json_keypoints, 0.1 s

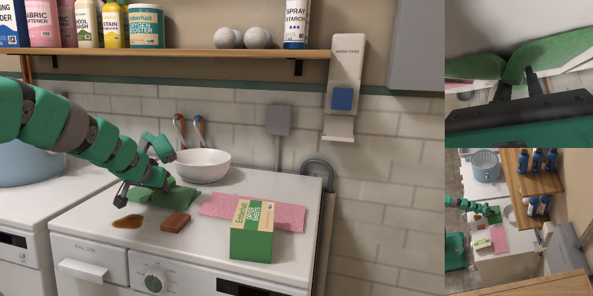R 641 -68 23, 76 -1 -65, 1 100 0, 26. Camera -92 -495 374, 91 31 -27, 33 -95 2
{"arm": {"points": [550.3, -67.1, 101.2, 641.0, -91.3, 23.0, 641.5, -45.7, 22.8]}}

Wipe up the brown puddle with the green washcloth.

{"arm": {"points": [552.0, -67.9, 99.8, 642.1, -87.7, 20.8, 642.5, -50.1, 20.8]}}
